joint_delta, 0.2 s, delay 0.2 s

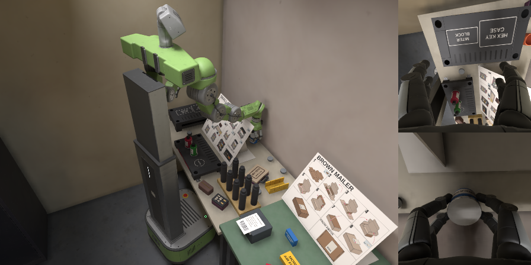R joints -7 27 20 29 27 -91 -40, 592 -134 784, 0 0 -100, 27 96 0, 41, tips 19 -29 146, 18 28 146, -18 28 146, -18 -29 146. L joints 30 -35 85 65 117 152 -118, 384 372 1000, 0 0 -100, 91 -43 0, 126, tips 18 74 147, 18 -74 147, -18 -74 147, -18 74 147. Torso joints 793. Base. Camera -624 -1076 2022, 48 62 -62, 78 -63 -3

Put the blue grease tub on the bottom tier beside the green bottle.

R503479524513510477509486t500513497i500480494m500482495r500519494 L500500500501500500500500 B500500500
